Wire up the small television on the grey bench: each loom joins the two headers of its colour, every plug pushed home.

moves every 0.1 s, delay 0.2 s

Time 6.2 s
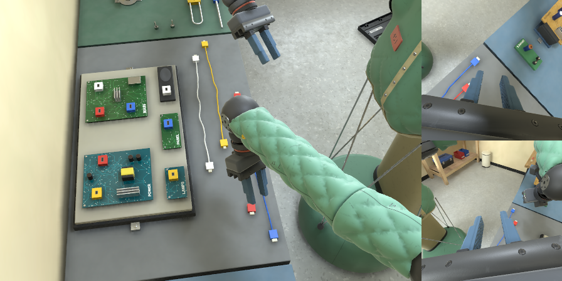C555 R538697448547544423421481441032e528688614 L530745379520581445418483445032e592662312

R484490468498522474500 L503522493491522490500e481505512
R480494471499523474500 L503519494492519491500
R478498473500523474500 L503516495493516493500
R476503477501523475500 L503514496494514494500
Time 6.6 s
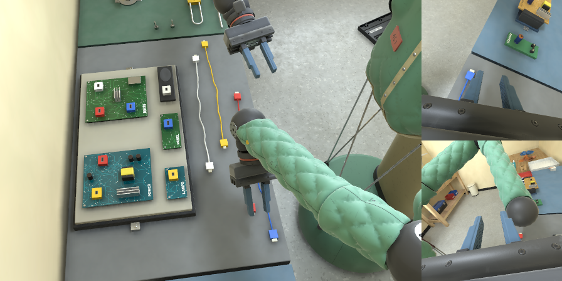C555 R531693433533527409406515470032e526684608 L531755375512570430403493477032e586664316

R473507480503524476500 L502513497495513494500
R472512483504524476500 L501507498497508496500
R472516486504524476500 L501501500
R471521490505525476500
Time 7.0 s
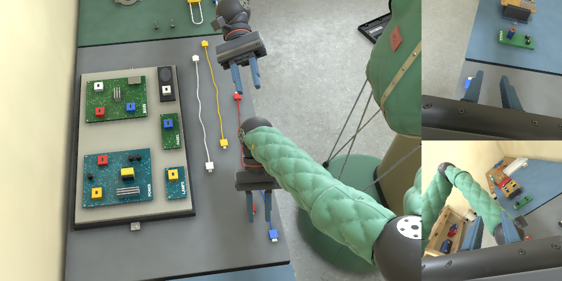C555 R520697424510523403413550503032e526665601 L532761373504564424400500494032e583665318

R470525495506526477500 L501499501500500500500
R472529500507526478500
R474532504508526479500
R475536509509527479500e510451450
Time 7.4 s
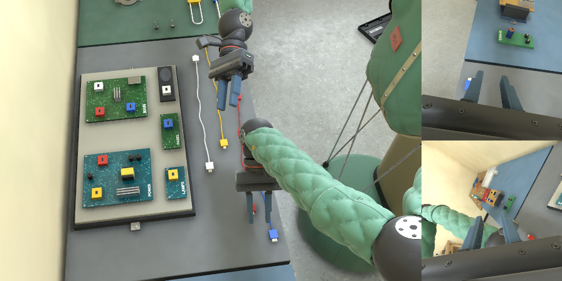C555 R509706420487530406438572532032e528646591 L532761373504564424400500495032e583665318

R478538513509527480500e511456447
R482539518510527482500e515456441
R486540522511527483500
R490541527512528483500
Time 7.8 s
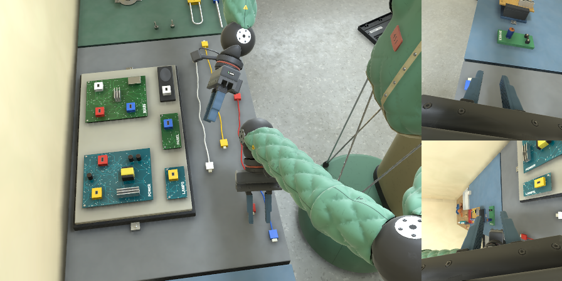C555 R498725424463552423485578560032e536620566 L532761373504564424400500495032e582665318

R493539530513528484500
R497533531513526487500e527470426
R500528530512523489500e518484443
R502525531511521490500e505497463
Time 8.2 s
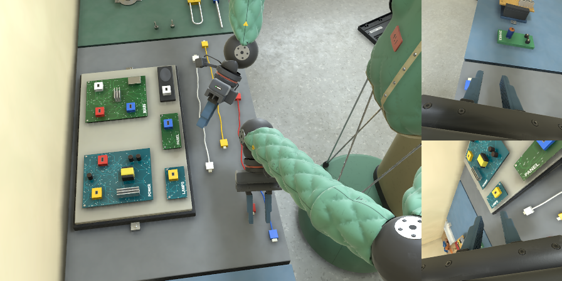C555 R494741434453571448524567570032e545607545 L532761373504564424400500495032e582665318

R504524534512521491500e498504473
R508525536513522491500e496508476
R513524540515524491500e492511480
R518521544518525491500e481520496
